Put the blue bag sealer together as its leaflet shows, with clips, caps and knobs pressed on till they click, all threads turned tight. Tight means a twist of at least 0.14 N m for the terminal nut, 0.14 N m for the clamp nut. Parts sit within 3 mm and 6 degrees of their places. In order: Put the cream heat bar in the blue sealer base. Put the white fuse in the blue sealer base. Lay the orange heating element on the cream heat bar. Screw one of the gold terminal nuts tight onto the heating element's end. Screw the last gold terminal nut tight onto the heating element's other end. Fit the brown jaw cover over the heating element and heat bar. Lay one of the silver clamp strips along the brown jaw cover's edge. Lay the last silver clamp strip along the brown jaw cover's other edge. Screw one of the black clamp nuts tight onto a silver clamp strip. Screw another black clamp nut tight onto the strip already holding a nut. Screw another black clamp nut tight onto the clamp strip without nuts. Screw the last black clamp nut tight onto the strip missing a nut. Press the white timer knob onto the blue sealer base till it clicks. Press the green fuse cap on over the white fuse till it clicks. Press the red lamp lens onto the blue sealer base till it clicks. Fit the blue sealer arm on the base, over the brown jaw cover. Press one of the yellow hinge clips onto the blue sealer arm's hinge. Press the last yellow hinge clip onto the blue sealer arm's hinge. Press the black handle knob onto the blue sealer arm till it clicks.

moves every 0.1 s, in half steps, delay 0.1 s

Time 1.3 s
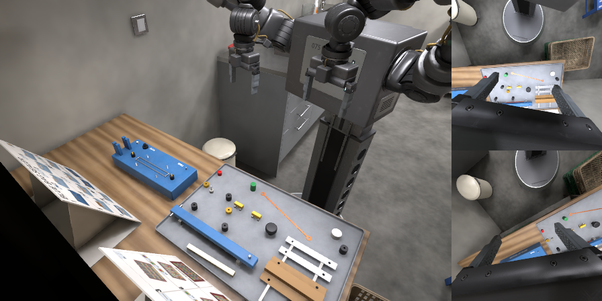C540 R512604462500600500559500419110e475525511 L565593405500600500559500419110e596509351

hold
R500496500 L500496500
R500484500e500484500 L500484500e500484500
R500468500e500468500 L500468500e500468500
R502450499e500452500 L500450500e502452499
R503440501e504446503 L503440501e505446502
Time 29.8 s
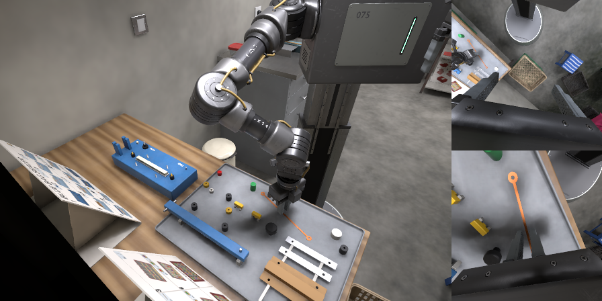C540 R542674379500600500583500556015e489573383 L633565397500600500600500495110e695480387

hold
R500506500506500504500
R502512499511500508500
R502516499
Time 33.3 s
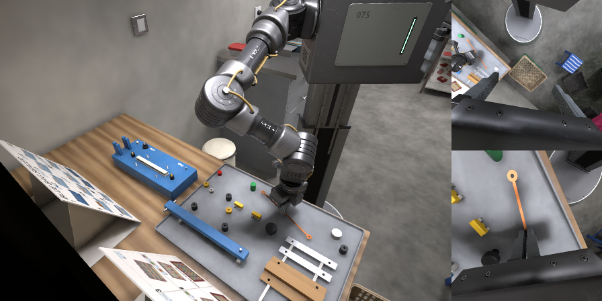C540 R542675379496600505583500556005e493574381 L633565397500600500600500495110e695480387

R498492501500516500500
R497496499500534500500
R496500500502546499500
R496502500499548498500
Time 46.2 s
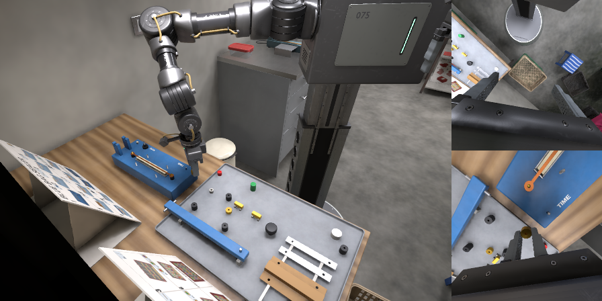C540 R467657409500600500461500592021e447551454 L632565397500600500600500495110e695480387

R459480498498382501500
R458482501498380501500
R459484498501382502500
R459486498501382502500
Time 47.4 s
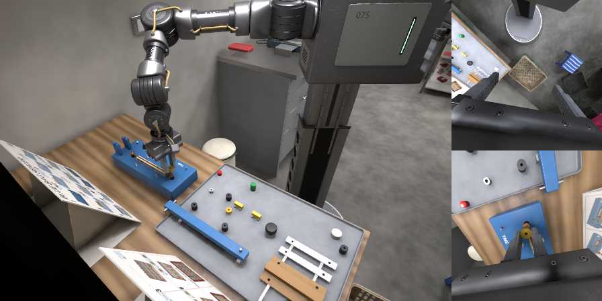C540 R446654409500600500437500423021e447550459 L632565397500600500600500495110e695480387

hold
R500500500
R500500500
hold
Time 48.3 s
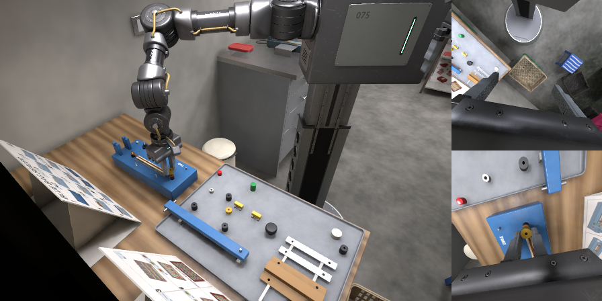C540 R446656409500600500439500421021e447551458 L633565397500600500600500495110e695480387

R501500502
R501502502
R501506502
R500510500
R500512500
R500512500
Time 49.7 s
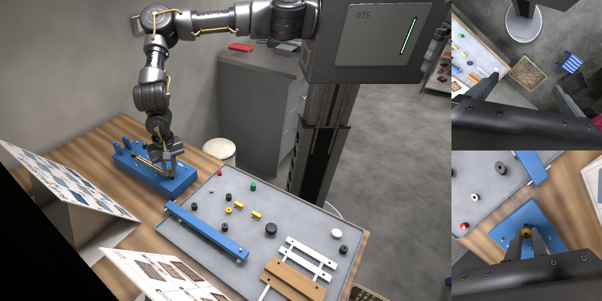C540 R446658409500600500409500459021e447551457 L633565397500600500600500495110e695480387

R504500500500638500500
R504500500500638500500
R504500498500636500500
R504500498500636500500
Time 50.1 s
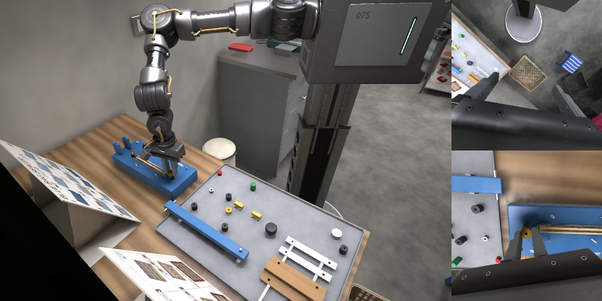C540 R447658409500600500411500545021e447551457 L633565397500600500600500495110e695480387

R502500499500634500500
R501500497499636498500
R501500497499638498500
R499502498500638500500
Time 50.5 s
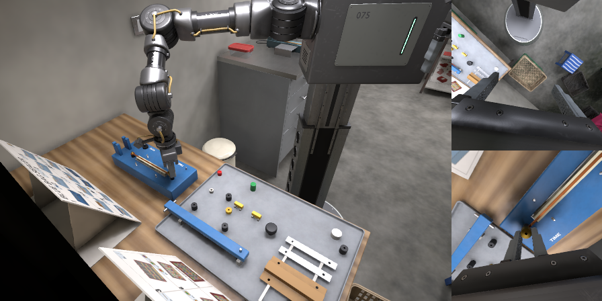C540 R448659408500600500477500597021e447551457 L633565397500600500600500495110e695480387

R499502498500638500500
R497502499500638500500
R497502499500638500500
R496502500500636500500
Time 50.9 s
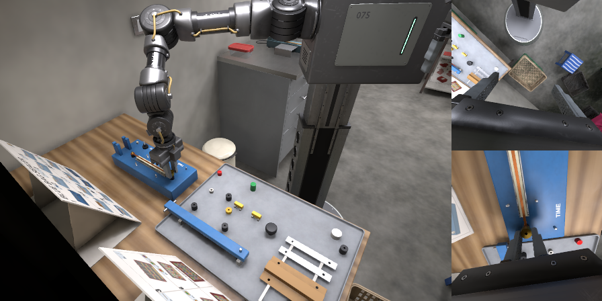C540 R448659407500600500561500579021e447551456 L633565397500600500600500495110e695480387

R496502502500636500500
R496502502500636500500
R497502504500636500500
R497502504499638498500
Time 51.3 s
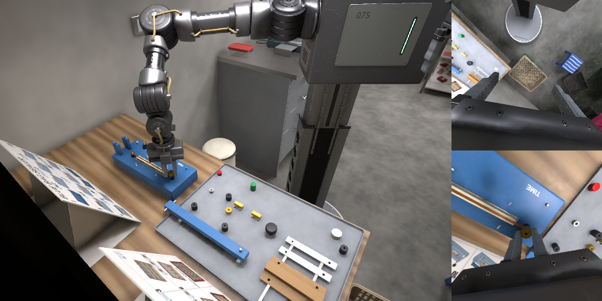C540 R447659407500600500600500503021e447551455 L633565397500600500600500495110e695480387

R497502504499636498500
R498502505499636498500
R498502505500628500510
R500502504500588500506
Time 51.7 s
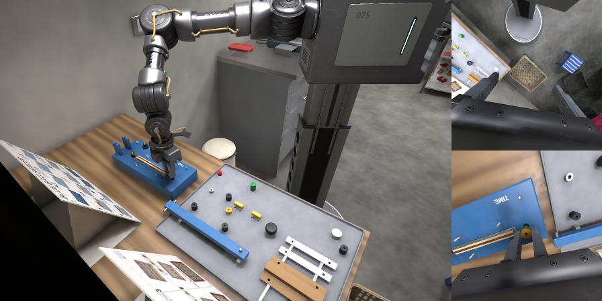C540 R446659407500600500566500425021e447551456 L633565397500600500600500495110e695480387

R502502504499540498500
hold
R500500500500492500500
R502498499500452500500
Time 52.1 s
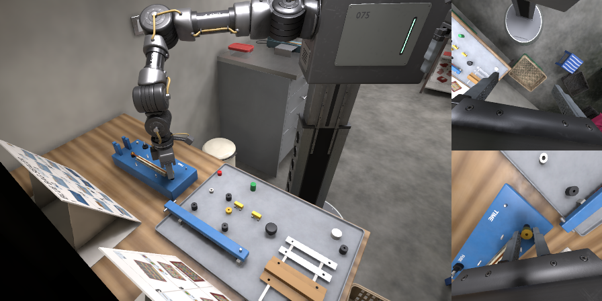C540 R446659408500600500532500405027e447551456 L632565397500600500600500495110e695480387

R504498498500408500500
R506500499500378500500
R504500500500370500500
R503500501500370500500
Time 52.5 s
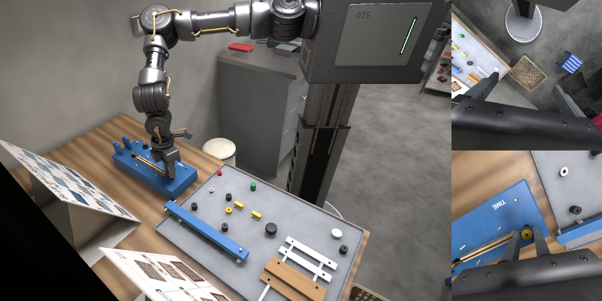C540 R446659408500600500572500430027e447551456 L633565397500600500600500495110e695480387

R503498501500370500500
R502500504501370502500
R502500504501368502500
R501500502498368501500
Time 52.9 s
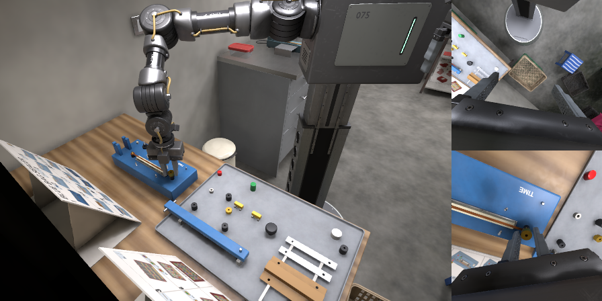C540 R447659408500600500600500507027e447551456 L633565397500600500600500495110e695480387

R500498500500368500500
R499500503500370500500
R498500501500368500500
R500500500498368501500
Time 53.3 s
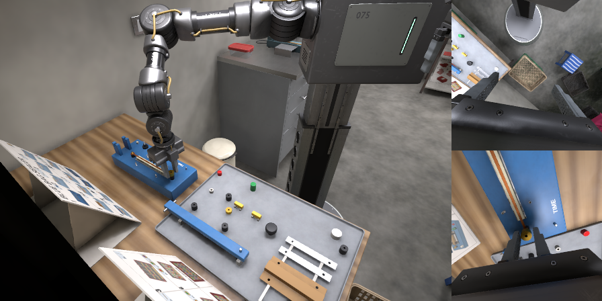C540 R447659408500600500561500580027e447551456 L633565397500600500600500495110e695480387

R500500500498370501500
R501500502500368500500
R500500500500370500500
R500498500500370500500
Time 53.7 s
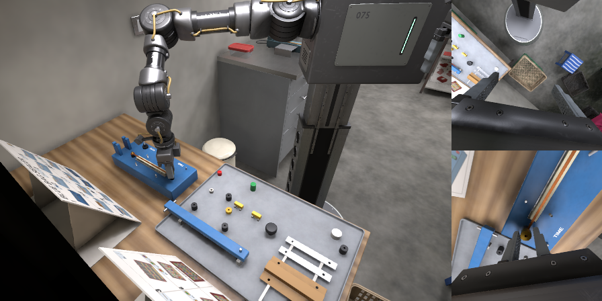C540 R447659409500600500480500598027e447551456 L633565397500600500600500495110e695480387

R500500500498370501500
R500500500498368501500
R500500500498368501500
R499498498501368502500
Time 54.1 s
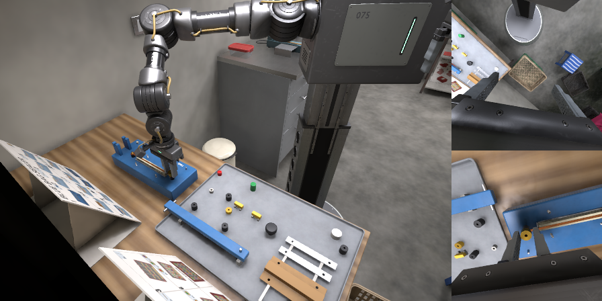C540 R447659408500600500414500551027e447551456 L633565397500600500600500495110e695480387

R500498500501368502500
R502500499500370500500
R500500500500370500500
R500500500500368500500
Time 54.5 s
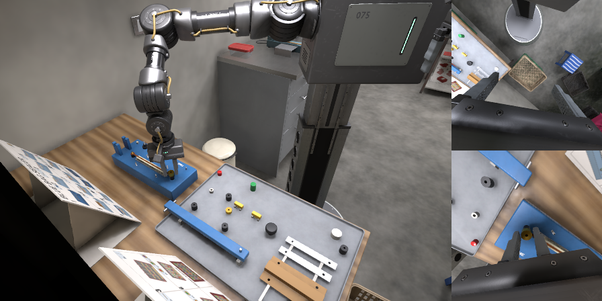C540 R447659408500600500405500469027e447551456 L633565397500600500600500495110e695480387

R500500500500376500500
R500500500500414500500
hold
hold
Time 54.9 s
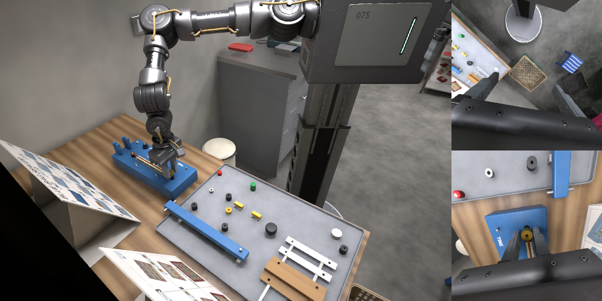C540 R447659408500600500452500412027e447551456 L633565397500600500600500495110e695480387

hold
R503500501500500500489
hold
hold
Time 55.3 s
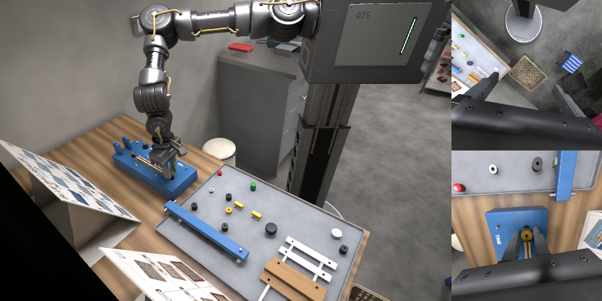C540 R447659408500600500456500410023e447551456 L633565397500600500600500495110e695480387

hold
R500500500500508500500
R500500500500548500492
R500500500500592500500
R500500500500622500500
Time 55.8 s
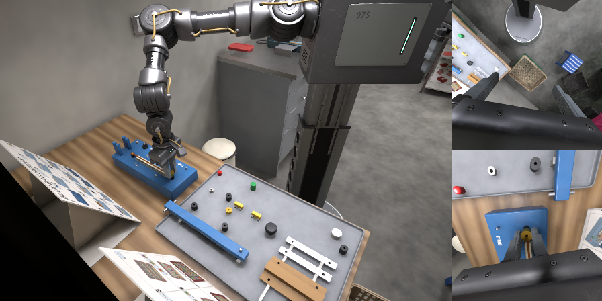C540 R447659408500600500448500415021e447551456 L633565397500600500600500495110e695480387

R501498502500630500500
R499498503500630500500
R499498503500630500500
R499498503500630500500
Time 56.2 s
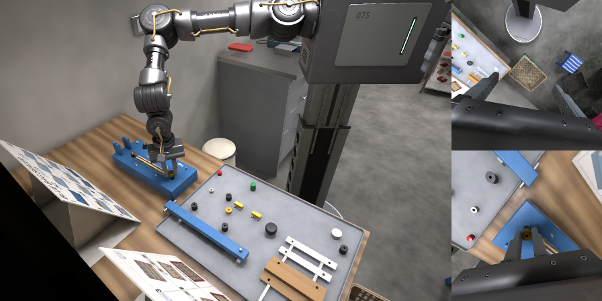C540 R447659408500600500402500478021e447551456 L632565397500600500600500495110e695480387

R499498503500632500500
R499498503500632500500
R499498503499630498500
R501498502499632498500
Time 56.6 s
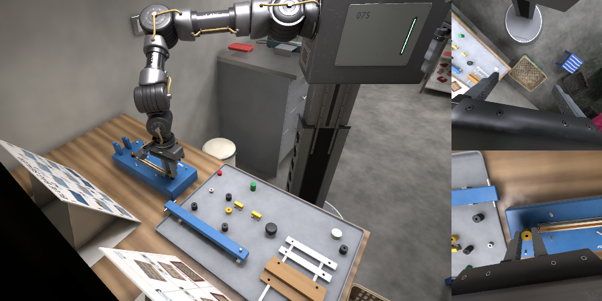C540 R447659408500600500419500558021e447551456 L633565397500600500600500495110e695480387

R501498502500632500500
R501498502500630500500
R501498502500630500500
R501498502500630500500
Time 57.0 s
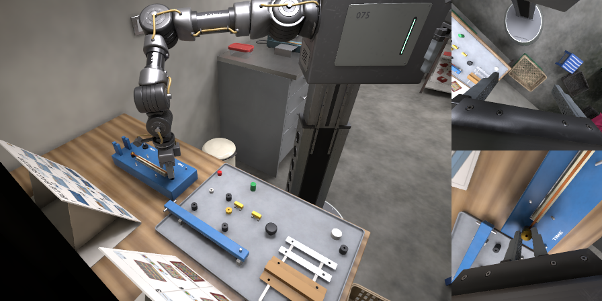C540 R447659408500600500490500599021e447551456 L632565397500600500600500495110e695480387

R501498502500632500500
R501498502499630498500
R501498502499630498500
R501498502499630498500
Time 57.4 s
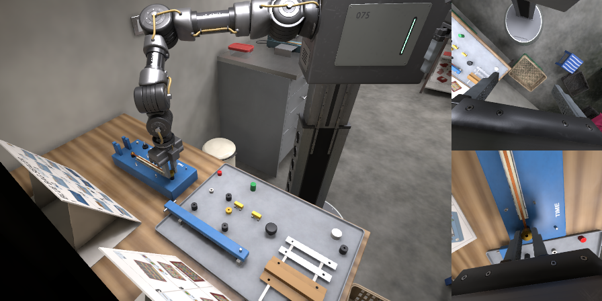C540 R447659408500600500568500574021e447551456 L632565396500600500600500495110e695480387

R501498502502630499500
R501498502502632499500
R501498502502632499500
R501498502500632500500
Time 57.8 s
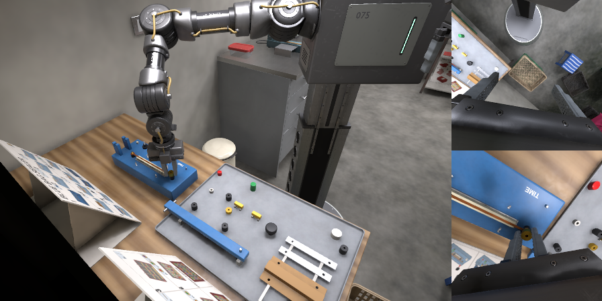C540 R447659408500600500600500499021e447551456 L632565397500600500600500495110e695480387

R501498502500632500500
R501498502499630498500
R501498502499622498510
R501498502500582500506
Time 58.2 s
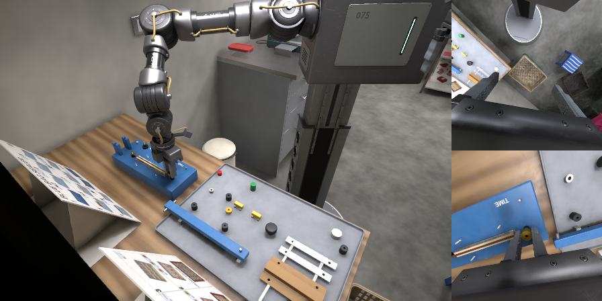C540 R447659408500600500565500424021e447551456 L632565397500600500600500495110e695480387

R501498502500538500500
hold
R499500498499492498500
R500500500500454500500
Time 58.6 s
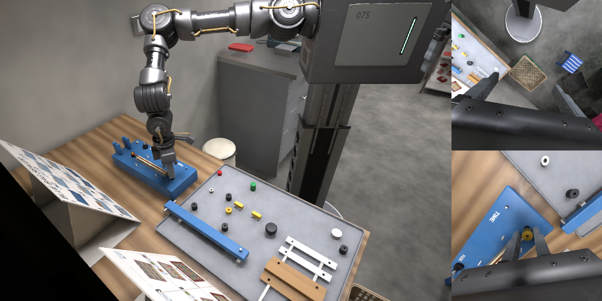C540 R447659408500600500534500406027e447551456 L633565397500600500600500495110e695480387

R502500499500410500500
R503500501500378500500
R500498500500368500500
R500498500500368500500
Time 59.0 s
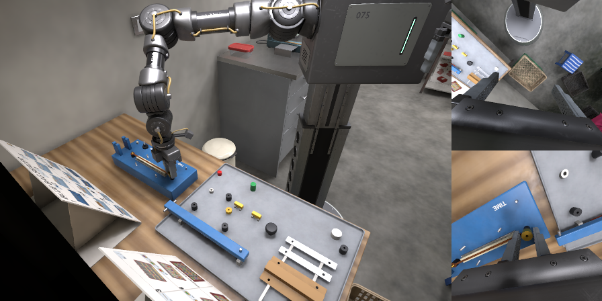C540 R447659408500600500572500431027e447551456 L632565397500600500600500495110e695480387

R500500500500370500500
R501500502500368500500
R501500502498368501500
R500498500498368501500
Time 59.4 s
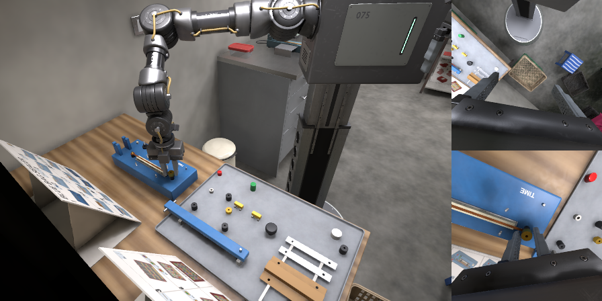C540 R447659408500600500600500509027e447551456 L633565397500600500600500495110e695480387

R500500500500370500500
R500500500501368502500
R500500500500370500500
R500500500498368501500
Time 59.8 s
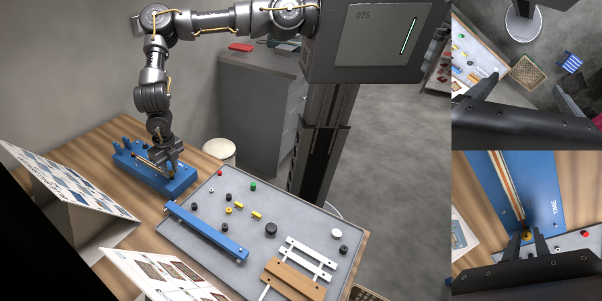C540 R447659408500600500560500580027e447551456 L633565397500600500600500495110e695480387

R500500500500370500500
R501500502500370500500
R500498500500368500500
R500498500498368501500
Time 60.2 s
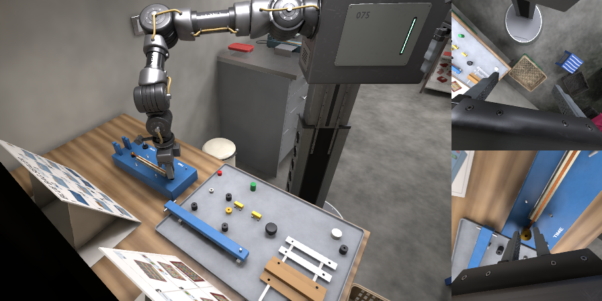C540 R447659408500600500480500598027e447551456 L633565397500600500600500495110e695480387

R499500498498370501500
R500500500500370500500
R500500500500368500500
R500500500500368500500
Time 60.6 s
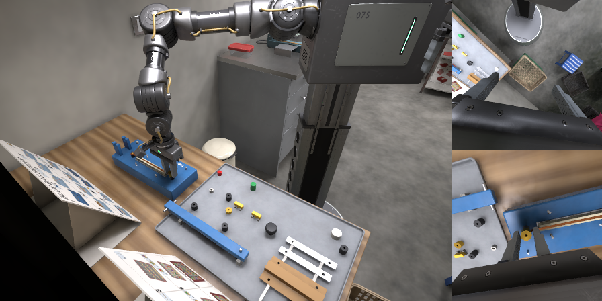C540 R447659408500600500413500550027e447550456 L633565397500600500600500495110e695480387

R500500500498370501500
R500500500498370501500
R502498499500368500500
R502498499500368500500
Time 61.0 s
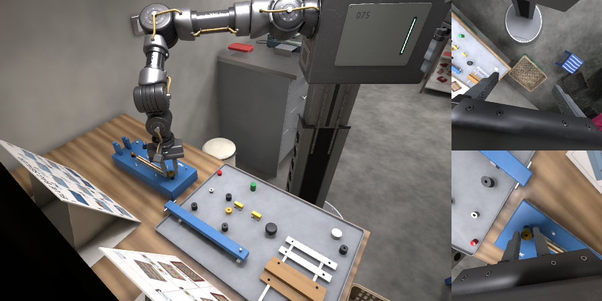C540 R447659408500600500405500468027e447550456 L633565397500600500600500495110e695480387

R502500499500376500500
R500500500500416500500
R500500500500462500500
hold
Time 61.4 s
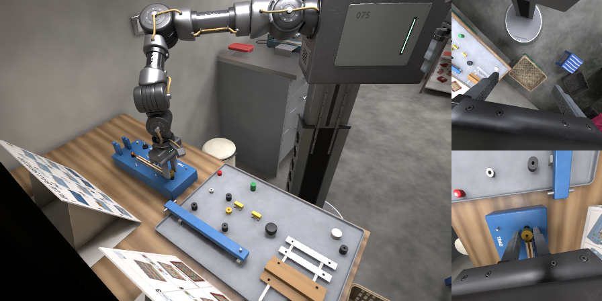C540 R447659408500600500454500411027e447551456 L633565397500600500600500495110e695480387

hold
R500500500500500500500
hold
hold
R500498500500500500489
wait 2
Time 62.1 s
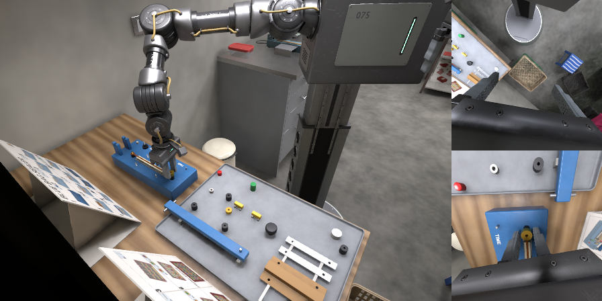C540 R447659408500600500457500410027e447551456 L633565397500600500600500495110e695480387

hold
R501500502500500500492
hold
R501500502500526500500
R500500500500570500500
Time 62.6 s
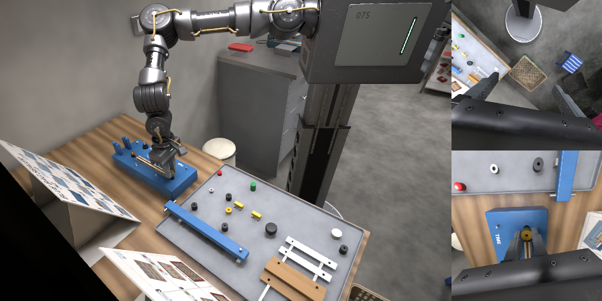C540 R447659408500600500457500410021e447550456 L633565397500600500600500495110e695480387

R500500500500610500500
R500500500500628500500
R500500500500630500500
R500500500500630500500
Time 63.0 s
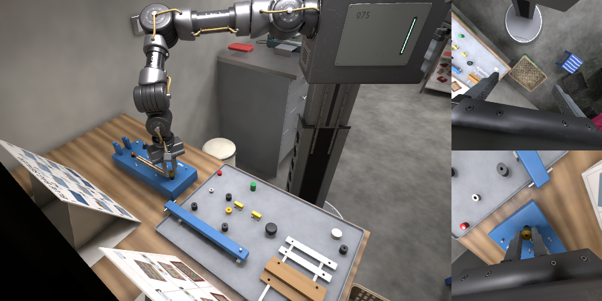C540 R447659408500600500410500457021e447550456 L633565397500600500600500495110e695480387

R500500500500632500500
R500500500500632500500
R500500500500630500500
R498500501500632500500
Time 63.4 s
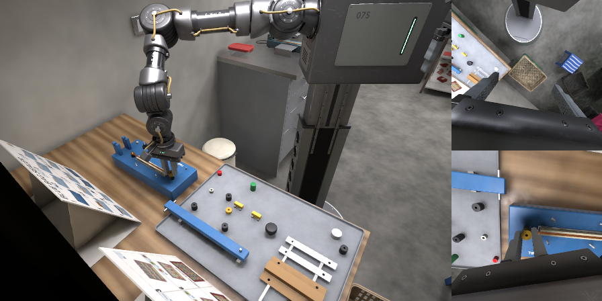C540 R447659408500600500408500539021e447550456 L633565397500600500600500495110e695480387

R498500501500630500500
R499500503499630498500
R499500503500632500500
R499500503500632500500
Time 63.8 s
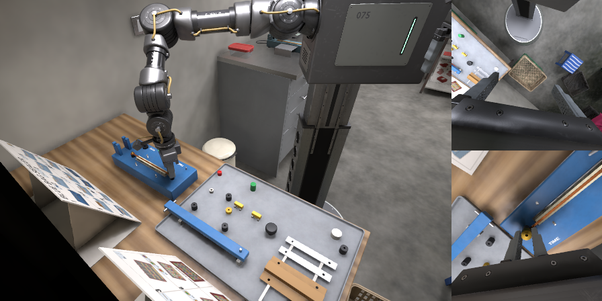C540 R447659408500600499468501595021e447550456 L633565397500600500600500495110e695480387

R499500503502632499500
R499500503502632499500
R501500502502632499504
R501500502500630500500
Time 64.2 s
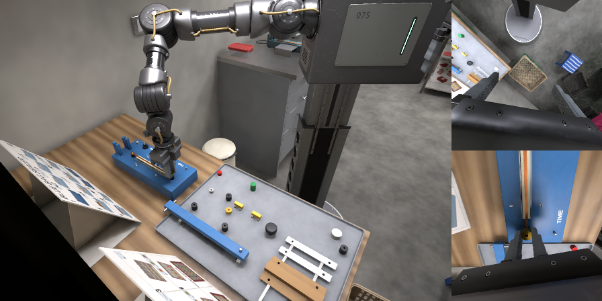C540 R447659408500600500550500587020e447550456 L633565397500600500600500495110e695480387

R501500502500630500500
R501500502499630498500
R501500502499630498500
R501500502499632498500
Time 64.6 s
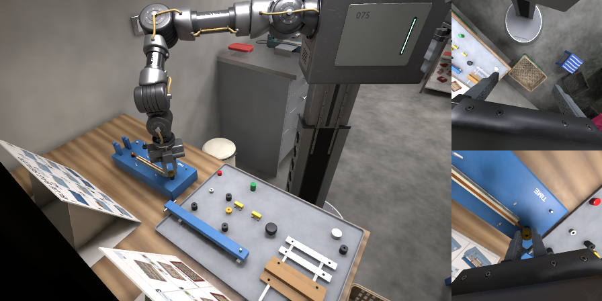C540 R447659408500600500598500520020e447550456 L633565397500600500600500495110e695480387

R501500502502630499500
R501500502502630499500
R501500502501632497500
R501500502499632498500
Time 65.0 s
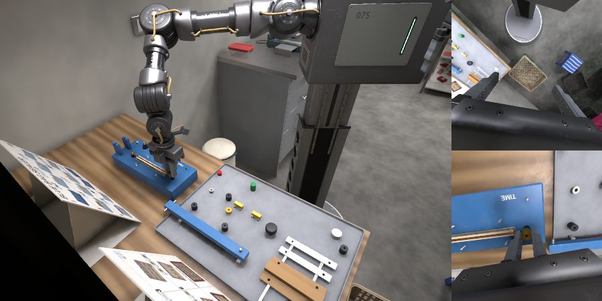C540 R447659408500600500580500441020e447551456 L632565397500600500600500495110e695480387

R501500502500606500510
R501498502500560500507
hold
hold
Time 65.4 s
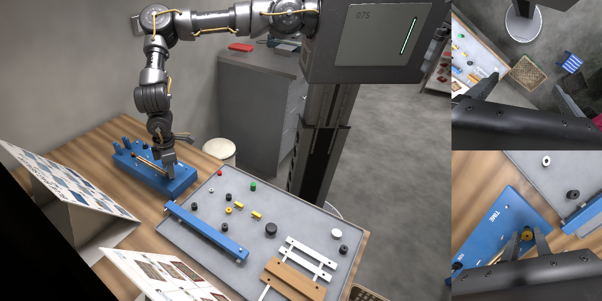C540 R447659408500600500534500406027e447551456 L633565397500600500600500495110e695480387

R502500499500474500500
R500500500500430500500
R500500500500390500500
R500500500500374500500
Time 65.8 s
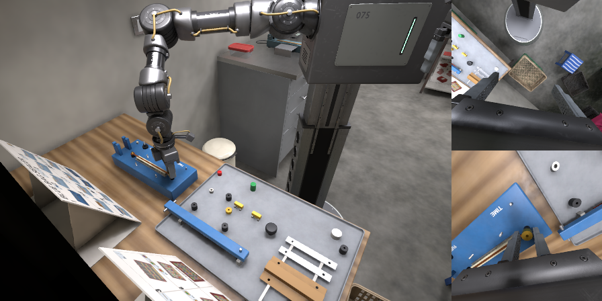C540 R447659408500600500558500418027e447550456 L633565397500600500600500495110e695480387

R500500500500370500500
R500500500500368500500
R500500500500370500500
R502500499500370500500
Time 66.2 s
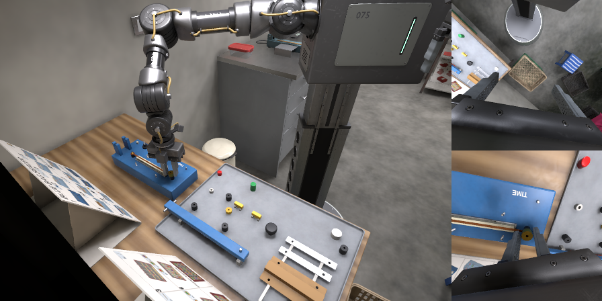C540 R447659408500600500599500488027e447550456 L633565397500600500600500495110e695480387

R503500501500368500500
R501498502500370500500
R501498502498370501500
R498500501498368501500
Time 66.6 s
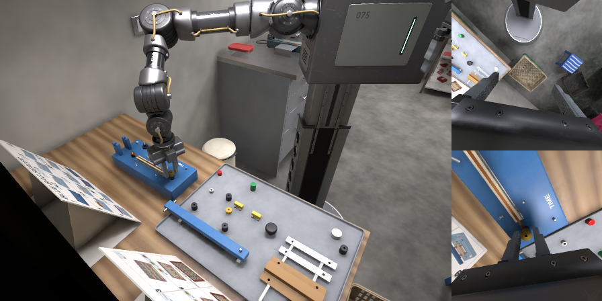C540 R447659408500600500575500566027e447550456 L633565397500600500600500495110e695480387

R500500500500368500500
R499500498500370500500
R499500498500368500500
R500500500498368501500
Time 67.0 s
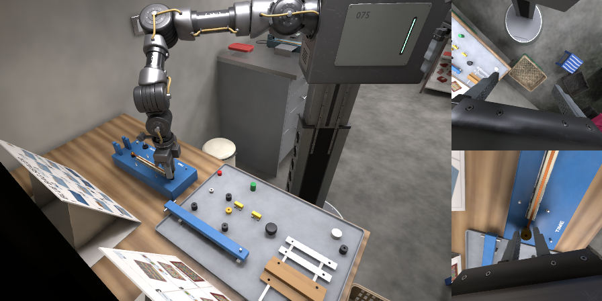C540 R447659408501600500500500600027e447550456 L633565397500600500600500495110e695480387

R501500502498370501500
R501498502498370501500
R500498500501368502500
R500498500501370502500
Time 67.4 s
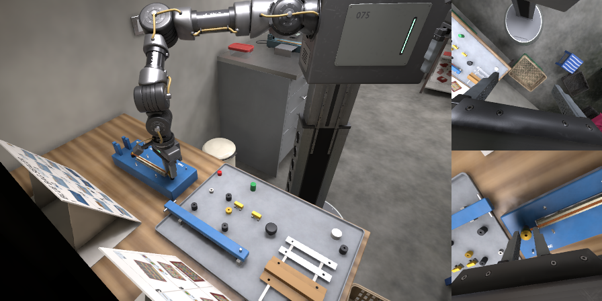C540 R447659409500600500425501566027e447550456 L633565397500600500600500495110e695480387

R499500498500368500500
R500500500500370500500
R499500498500370500500
R502500499500370500500
